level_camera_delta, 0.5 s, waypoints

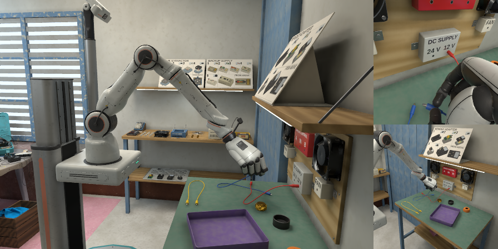R 313 413 1070, 34 90 26, 54 3 -84, 0, tips 24 53 155, 26 78 158, 9 64 89, -15 61 79, -31 60 72. Base. Camera 1297, 0 18 98, 100 -1 0

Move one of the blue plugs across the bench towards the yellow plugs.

R473494509495439499500t505523487i505478485m500500500r500500500l501500500 B500500500
